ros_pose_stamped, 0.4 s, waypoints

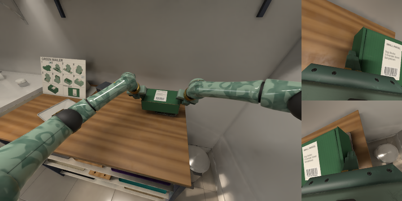R 674 -85 91, 54 17 -83, -3 -98 -22, 0. L 681 171 89, 53 -18 -83, -2 -98 19, 0. Base. Head 11 39. Camera 152 16 503, 76 14 -63, 18 -98 0
right_pose: {position: {x: 0.6744, y: -0.0848, z: 0.0909}, orientation: {x: -0.955, y: 0.047, z: -0.277, w: 0.101}}
right_gripper: {position: 0.0000}
left_pose: {position: {x: 0.6805, y: 0.1709, z: 0.0892}, orientation: {x: 0.957, y: 0.016, z: 0.273, w: 0.096}}
left_gripper: {position: 0.0000}
base: {forward: 0.0000, left: 0.0000, turn_left: 0.000}
head: {pan: 0.183, tilt: 0.680}

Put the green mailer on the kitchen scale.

right_pose: {position: {x: 0.7174, y: -0.1219, z: 0.0811}, orientation: {x: -0.952, y: 0.062, z: -0.282, w: 0.101}}
left_pose: {position: {x: 0.7304, y: 0.1229, z: 0.0804}, orientation: {x: 0.955, y: -0.003, z: 0.275, w: 0.111}}
base: {forward: 0.0000, left: -0.0001, turn_left: 0.000}
head: {pan: 0.180, tilt: 0.680}
